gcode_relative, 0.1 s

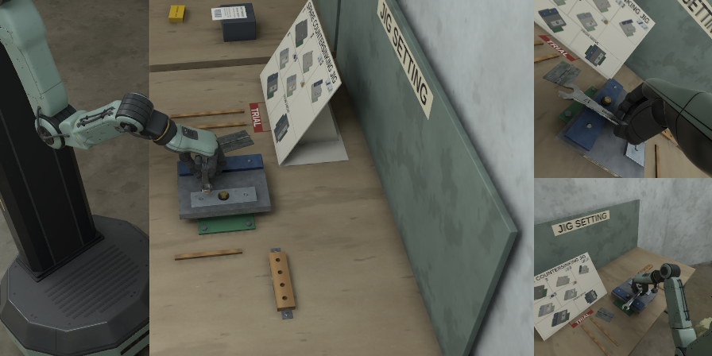R 501 186 88, 6 6 -100, 59 81 9, 12, tips 20 40 149, 31 71 150, 8 71 150, -13 51 68. Base. Camera 1446 -551 1223, -50 51 -70, 71 70 0

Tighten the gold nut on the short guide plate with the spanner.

G91 G1 X0.5 Y0.0 Z4.2 A0.0 B0.0 C0.0 S0.0
